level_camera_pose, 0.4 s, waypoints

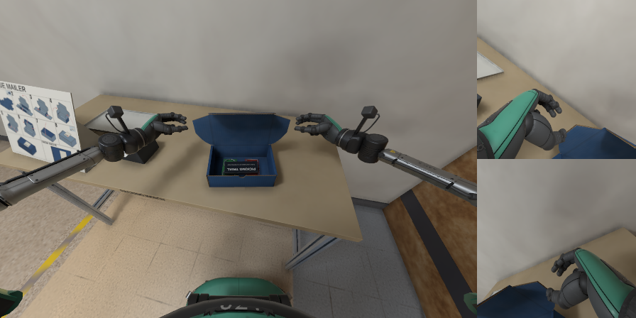R 218 339 474, -91 26 32, 34 1 94, 31, tips 15 24 124, 23 70 125, 6 70 125, -10 40 66, -21 39 59. L -199 338 476, 91 26 32, 33 1 -94, 31, tips 15 -24 124, 24 -70 126, 6 -70 125, -10 -40 66, -21 -40 59. Base. Head 0 42. Camera 1315, 0 74 67, 100 0 0
R554585369409526532534501594031t500500500i500500500m500500500r500500500l500500500 L450585369591526532533501406031t500500500i500500500m500500500r500500500l500500500 B500500500 E500500

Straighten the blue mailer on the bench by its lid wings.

R548585369409526532533501594024t500503500i500497500m500497500r500500499 L455584367590526534535501406025t500498500i500503500m500502500l499500499
